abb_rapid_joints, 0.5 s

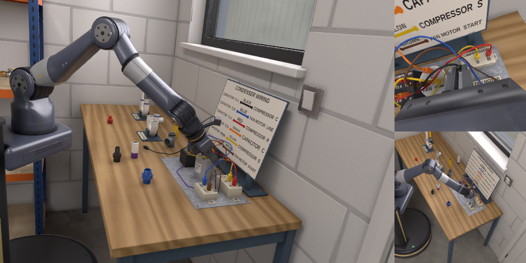R joints 85 61 63 49 32 -75, 211 -669 98, 44 -47 -76, -73 -69 0, 11. Torso joints 500. Base. Camera -786 -927 517, 90 31 -30, 36 -93 12
MoveAbsJ [84.7,60.5,63.4,49.2,31.8,-75.4], vmax, fine, tool0;
g_MoveTo 10.8;
Set_torso [500.3];
Set_base [0.0,0.0,0.0];

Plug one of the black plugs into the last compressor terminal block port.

MoveAbsJ [84.3,65.7,53.8,44.2,34.5,-69.3], vmax, fine, tool0;
g_MoveTo 0.1;
Set_base [0.1,-0.1,0.0];
